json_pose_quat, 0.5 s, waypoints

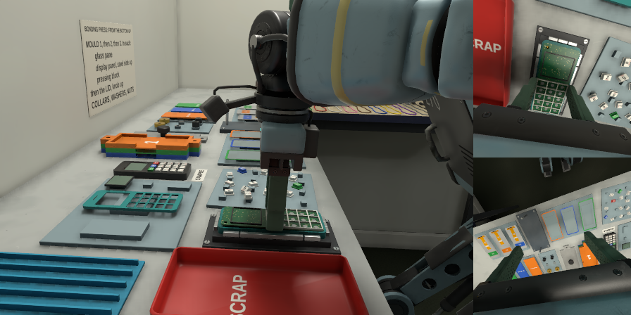R 409 -139 321, 0 0 -100, 0 100 0, 110. L 413 336 37, 2 2 -100, 9 -100 -2, 54. Base. Camera 399 785 250, 14 -94 -31, -99 -15 2
{"right": {"position": [0.409, -0.139, 0.321], "rotation": [0.000, 0.000, -1.000, 0.000], "gripper": 0.110}, "left": {"position": [0.413, 0.336, 0.037], "rotation": [0.009, -0.999, -0.047, -0.010], "gripper": 0.054}, "base": [0.000, 0.000, 0.000]}

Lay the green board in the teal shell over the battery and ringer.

{"left": {"position": [0.413, 0.336, 0.033], "rotation": [-0.001, -0.999, -0.048, 0.000], "gripper": 0.050}}
